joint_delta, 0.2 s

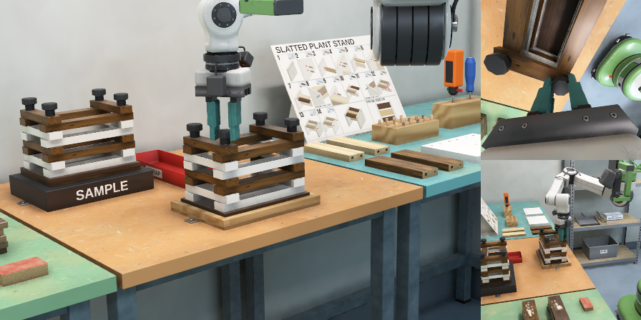R joints 40 106 -101 113 -79 74 121, 710 109 975, 0 0 -100, -77 -64 0, 29. Torso joints 385. Base. Camera -577 856 1280, 83 -50 -23, -52 -85 -3

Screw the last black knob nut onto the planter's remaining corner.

R497515485500510480789471 T502 B500500500
